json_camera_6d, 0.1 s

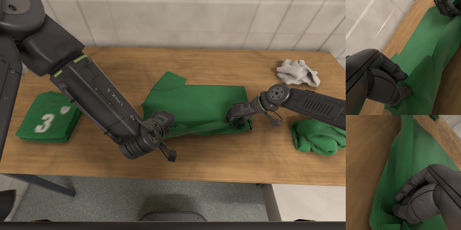R 252 34 682, 0 57 82, -98 -16 12, 6, tips 13 30 104, 18 48 105, 3 49 105, -11 49 102, -23 51 92. L -18 47 560, 0 38 93, -44 83 -34, 0, tips 10 -37 103, 18 -47 106, 1 -47 106, -11 -39 103, -24 -40 92. Base. Head 0 55. Camera 1395, 0 -57 -82
{"right": {"position": [0.252, 0.034, 0.682], "rotation": [-0.199, 0.805, -0.559, -0.980, -0.162, 0.116], "gripper": 0.006, "thumb": [0.013, 0.030, 0.104], "index": [0.018, 0.048, 0.105], "middle": [0.003, 0.049, 0.105], "ring": [-0.011, 0.049, 0.102], "little": [-0.023, 0.051, 0.092]}, "left": {"position": [-0.018, 0.047, 0.560], "rotation": [0.898, 0.407, -0.169, -0.441, 0.832, -0.336], "gripper": 0.000, "thumb": [0.010, -0.037, 0.103], "index": [0.018, -0.047, 0.106], "middle": [0.001, -0.047, 0.106], "ring": [-0.011, -0.039, 0.103], "little": [-0.024, -0.040, 0.092]}, "base": [0.000, 0.000, 0.000], "head": [-0.001, 0.960]}

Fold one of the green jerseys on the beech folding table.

{"right": {"position": [0.252, 0.035, 0.683], "rotation": [-0.199, 0.805, -0.559, -0.980, -0.161, 0.117], "gripper": 0.007, "thumb": [0.013, 0.029, 0.104], "index": [0.017, 0.048, 0.105], "middle": [0.003, 0.049, 0.105], "ring": [-0.011, 0.049, 0.102], "little": [-0.023, 0.051, 0.092]}, "left": {"position": [-0.017, 0.026, 0.572], "rotation": [0.894, 0.403, -0.198, -0.449, 0.807, -0.384], "gripper": 0.000, "thumb": [0.017, -0.064, 0.088], "index": [0.016, -0.027, 0.097], "middle": [0.004, -0.035, 0.101], "ring": [-0.011, -0.039, 0.103], "little": [-0.024, -0.040, 0.092]}, "base": [0.000, 0.000, 0.000], "head": [-0.001, 0.961]}
